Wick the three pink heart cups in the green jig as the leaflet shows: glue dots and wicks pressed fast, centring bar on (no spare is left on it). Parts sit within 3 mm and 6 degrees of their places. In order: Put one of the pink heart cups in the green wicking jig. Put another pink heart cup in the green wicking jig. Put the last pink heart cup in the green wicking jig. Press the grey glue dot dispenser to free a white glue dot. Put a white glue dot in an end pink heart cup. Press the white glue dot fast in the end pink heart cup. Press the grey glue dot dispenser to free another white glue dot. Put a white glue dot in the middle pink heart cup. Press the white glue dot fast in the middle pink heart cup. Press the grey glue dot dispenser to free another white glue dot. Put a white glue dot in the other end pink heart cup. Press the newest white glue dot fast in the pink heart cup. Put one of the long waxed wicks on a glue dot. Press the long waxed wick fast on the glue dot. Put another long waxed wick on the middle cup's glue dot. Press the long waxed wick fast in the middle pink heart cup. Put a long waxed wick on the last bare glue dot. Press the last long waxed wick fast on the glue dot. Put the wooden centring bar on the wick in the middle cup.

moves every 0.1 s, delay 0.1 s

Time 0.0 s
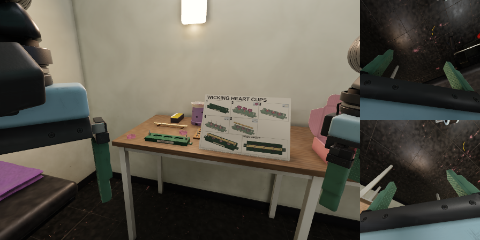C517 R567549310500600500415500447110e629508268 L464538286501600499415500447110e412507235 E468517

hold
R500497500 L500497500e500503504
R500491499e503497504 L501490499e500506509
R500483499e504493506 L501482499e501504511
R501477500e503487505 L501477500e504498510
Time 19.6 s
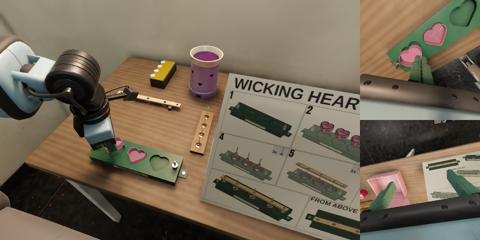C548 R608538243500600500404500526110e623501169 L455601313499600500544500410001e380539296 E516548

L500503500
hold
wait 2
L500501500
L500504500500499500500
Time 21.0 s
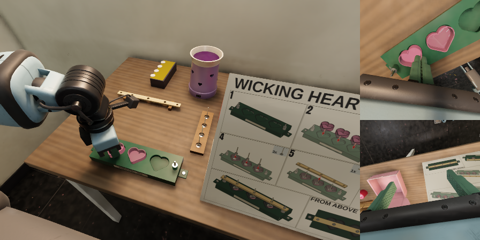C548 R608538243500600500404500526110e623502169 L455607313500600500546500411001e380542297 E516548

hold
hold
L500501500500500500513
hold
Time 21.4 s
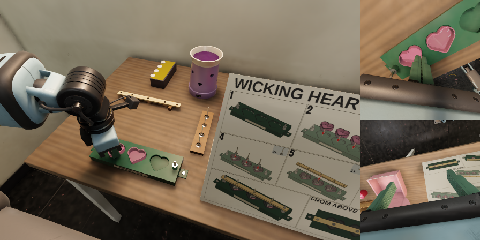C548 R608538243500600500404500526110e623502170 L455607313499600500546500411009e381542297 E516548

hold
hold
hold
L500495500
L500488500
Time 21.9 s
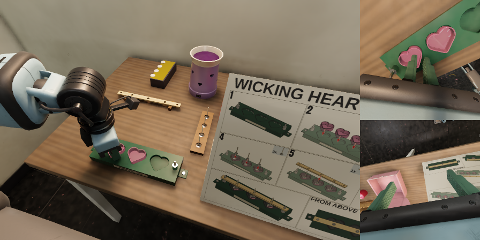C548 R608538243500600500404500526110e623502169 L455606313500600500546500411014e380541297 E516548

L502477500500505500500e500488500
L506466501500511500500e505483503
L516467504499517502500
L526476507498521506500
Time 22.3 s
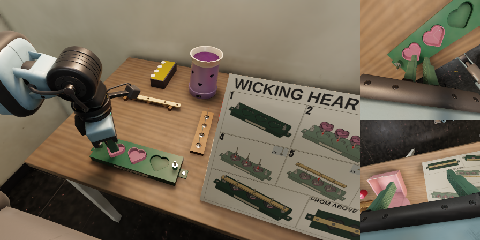C548 R608538243501600501404500526110e623502170 L458594314499600500532500405014e384536299 E516548

L533487510498522508500
L536497510499521508500
L529504508500515505500
L518507505500508502500
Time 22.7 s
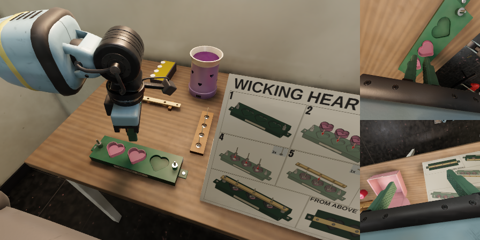C548 R608538243501600500404500526110e623502169 L471591318489599499504500400014e399533308 E516548

L507506502500504500500
L502503501
hold
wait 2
B505502494
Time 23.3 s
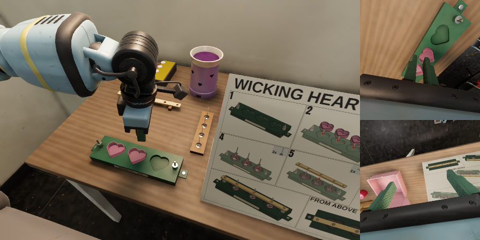C548 R608538243500600500404500526110e623502170 L474593319488599500499500400014e404534311 E516548

B517507479
B532512462
L500502504 B544516449
B550517442
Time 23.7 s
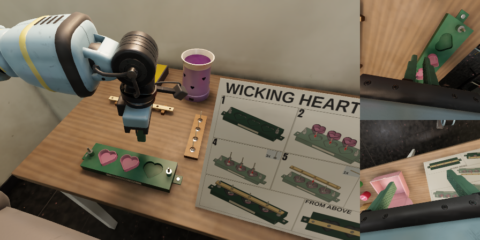C548 R608538243500600501404500526110e622502170 L474593319488599500499500400014e407534316 E516548

B550517441
B545516447
B534512460
B519507477
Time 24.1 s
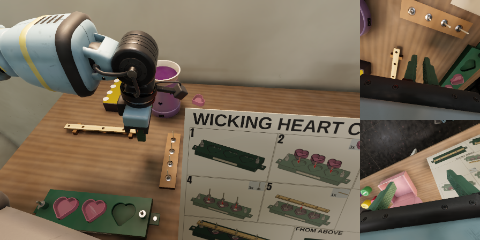C548 R608538243500600500404500526110e623502169 L474593319488599500499499400014e406534312 E516548

hold
hold
hold
hold
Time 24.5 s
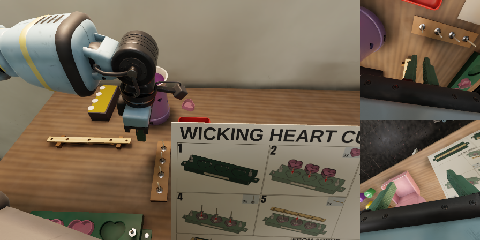C548 R608538243500600501404500526110e623502170 L474593319488599500499500400014e404534311 E516548

hold
hold
hold
L509501503500501500500
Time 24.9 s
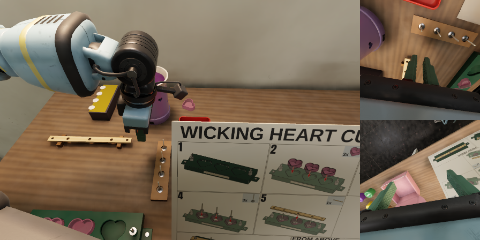C548 R608538243500600500404500526110e623502170 L474593319488599500499500400014e404534311 E516548

L521503508500503500500
L536505516500507500500
L547506524501511500500
L549507535501514500500
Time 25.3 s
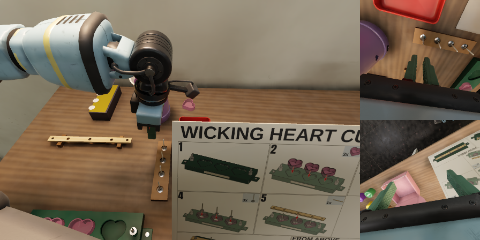C548 R608538243501600500404500526110e623502170 L486595324488599501491499400014e419535315 E516548

L545507544501516500500
L538508550500517500500
L530509554501517500500
L517511556501515500500
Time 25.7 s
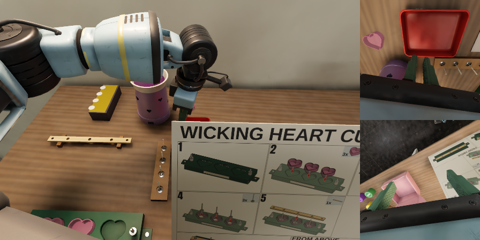C548 R608538243501600500404500526110e623502170 L504598344488599503468499405014e440539316 E516548

L503514553501512500500
L495514540501508499500
L493513523501505500500
L495508511
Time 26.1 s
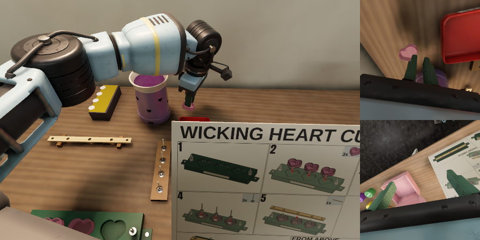C548 R608538243501600500404500526110e623502169 L505604363489599504454499411014e449543315 E516548

hold
hold
hold
L498505499
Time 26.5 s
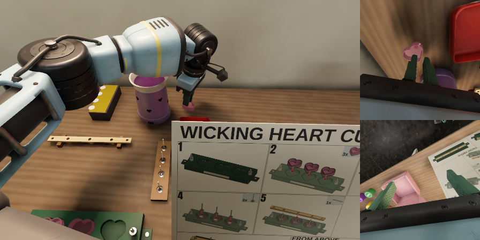C548 R608538243500600500404500526110e623502170 L505605364489599505453500412014e449543315 E516548

L498510498
L499512498500500499500
L500511500
L500508500
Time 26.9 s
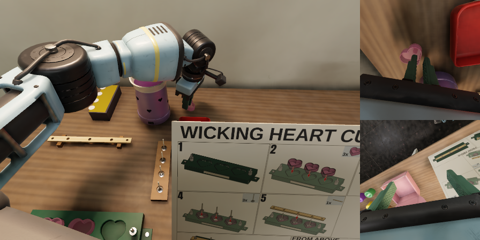C548 R608538243500600500404500526110e623502170 L504610364490599506453500412014e448545316 E516548

L500504500
hold
L500500500500500500486
hold
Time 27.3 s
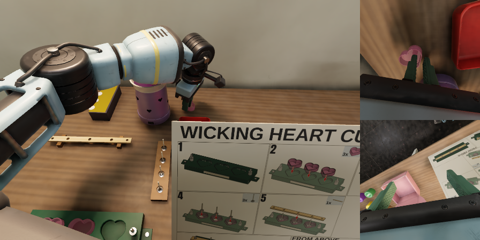C548 R608538243500600500404500526110e623502170 L504611364490599506453500412014e448546316 E516548

L500500500
hold
hold
hold
L500492500
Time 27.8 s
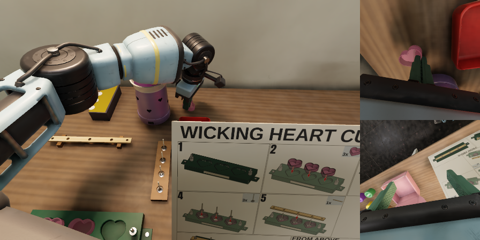C548 R608538243500600500404500526110e623502170 L504611364490599506453500412001e448546316 E516548

L501481499501499500500
L506467494501495500500
L512457486500491500500
L521459474499487500500e509475497
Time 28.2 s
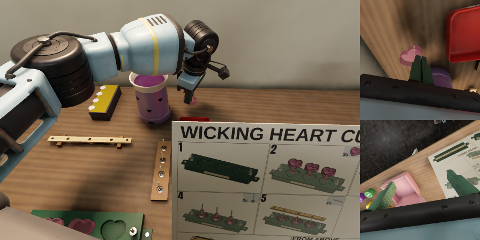C548 R608538243500600500404500526110e623502169 L506601362490599506457501410001e448542316 E516548

L526467463499484500500
L522479454500482501500
L513489447500481500500
L496496447499482499500
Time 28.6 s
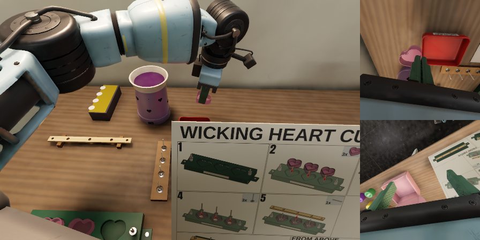C548 R608538243500600500404500526110e623502170 L516588342488599503484501401001e450532315 E516548

L479500449499483500500
L468504457499485500500
L465505466499488500500
L471506478499492500500
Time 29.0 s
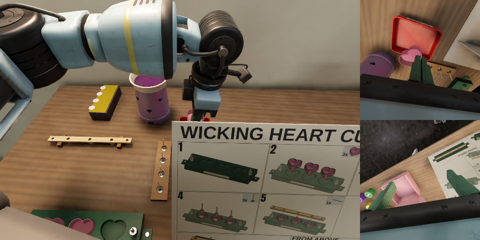C548 R608538243500600501404500526110e623502170 L504588322488599500507501400001e434532316 E516548

L482506488499496500500
L492504495
hold
L499501500
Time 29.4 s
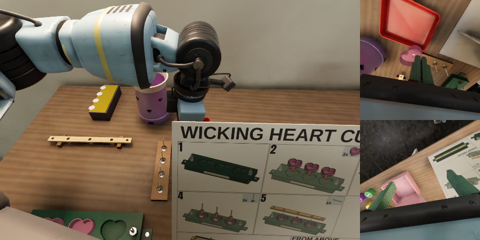C548 R608538243500600501404500526110e623502170 L500590319488599499510501401001e429533316 E516548

hold
hold
B496504501
B491512503
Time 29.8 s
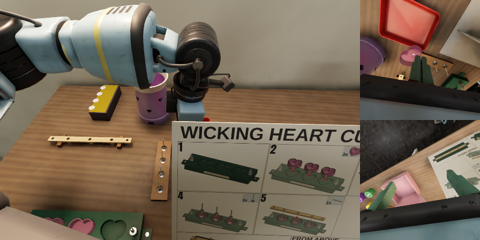C548 R608538243500600500404500526110e623502169 L499590319488599499510500401001e429533316 E516548

B485520505
B481525506
B478529506
B478530506
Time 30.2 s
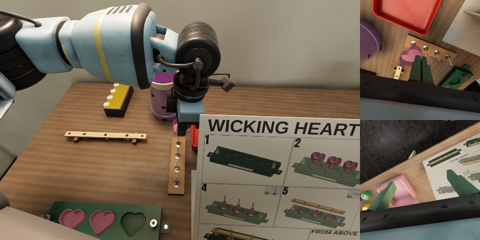C548 R608538243500600500404500526110e623502170 L499590319488599499510500401001e429533316 E516548

B479528507
B482523506
B486518504
B493510502
